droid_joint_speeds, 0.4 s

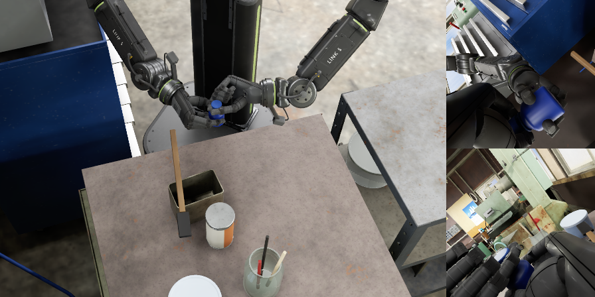R joints 44 -5 -93 47 21 23 111, 435 259 306, -37 91 -17, 93 38 0, 11, tips 11 22 104, 15 52 105, 5 39 52, -8 36 47, -19 35 42. L joints 1 60 -40 90 1 48 -48, 450 244 341, 93 -38 1, 38 93 -1, 0, tips 14 -32 102, 15 -43 101, 6 -38 49, -8 -36 47, -18 -35 42. Torso joints 931. Camera 1146 614 1349, -50 -25 -83, -45 89 1

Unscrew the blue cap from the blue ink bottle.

[-0.30, 0.04, 0.43, 0.18, 0.03, -0.21, -0.41, 1.00, 0.000, 0.000, 0.000, 0.000, 0.000, 0.000, 0.000, 0.000, 0.000, 0.000, 0.000, 0.000, 0.000, 0.000, 0.000, -0.45, -0.12, 0.38, 0.36, 0.47, -0.57, -0.56, 1.00, 0.000, 0.000, 0.000, 0.000, 0.000, 0.000, 0.000, 0.000, 0.000, 0.000, 0.000, 0.000, 0.000, 0.000, 0.000, -0.001]
